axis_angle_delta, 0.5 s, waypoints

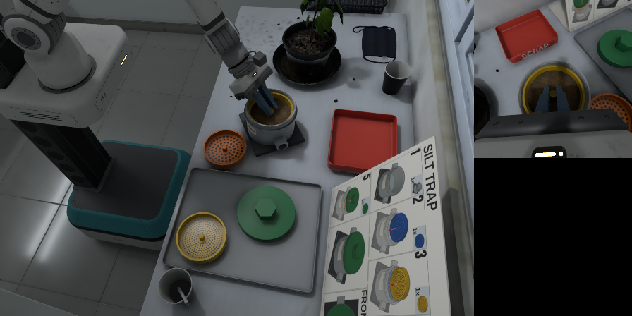R 640 1 90, 56 -27 -78, -43 -90 0, 12. Base. Camera 746 -618 819, -19 51 -84, 97 21 -9

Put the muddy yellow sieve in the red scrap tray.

position: 3.4 -0.3 5.6; rotation: -0.48 -0.52 -0.71 0.8; gripper: 0.0
base: 0.0 0.0 0.0
